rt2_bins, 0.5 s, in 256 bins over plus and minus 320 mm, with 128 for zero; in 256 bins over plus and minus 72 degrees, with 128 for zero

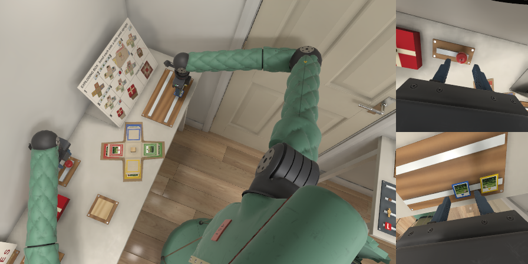R 579 -622 863, 0 0 -100, 13 -99 0, 56. L 807 -40 889, 0 0 -100, 14 -99 0, 52. Base. Camera 270 60 2076, 9 -39 -92, -87 -48 12

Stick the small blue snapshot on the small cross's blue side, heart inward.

0 129 128 116 127 128 129 125 128 128 128 128 128 128 135 128 128 128
